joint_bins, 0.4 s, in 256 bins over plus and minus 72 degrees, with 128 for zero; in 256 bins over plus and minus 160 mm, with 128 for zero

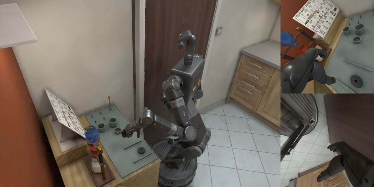R joints -15 8 -30 100 -16 -115 21, 91 -196 717, -81 -41 -42, 54 -26 -80, 96, tips 15 -12 123, 21 106 124, 4 106 125, -13 107 122, -28 104 102. L joints -42 20 75 134 59 -85 -3, 131 530 993, 0 0 -100, -90 -44 0, 76, tips 14 -1 125, 23 -92 126, 7 -92 125, -10 -40 66, -21 -40 59. Torso joints 383. Base. Camera -422 1314 2055, 42 -68 -59, -85 -53 0

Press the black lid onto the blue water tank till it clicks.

128 128 128 128 128 128 128 255 128 128 128 128 128 128 128 128 128 128 128 128 128 128 128 124 101 113 125 122 149 100 202 128 128 128 128 128 128 128 128 128 128 128 128 128 128 128 128 128 128 128
